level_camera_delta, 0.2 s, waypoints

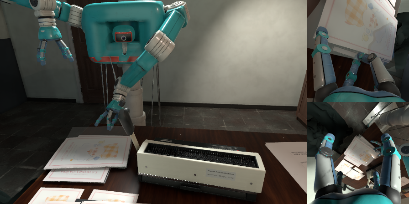R -405 125 828, 0 100 0, 99 0 -17, 126, tips 0 -73 123, 72 0 123, 0 72 123, -72 0 123. L -213 442 822, -26 77 -58, -28 -64 -71, 0, tips 0 8 124, 85 0 117, 0 0 125, -78 0 120. Camera 1252, -1 36 93, 100 3 0

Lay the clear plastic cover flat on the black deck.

R500500500500500500500 L500498499500500500501t500472478i495500503m500541462r502500501
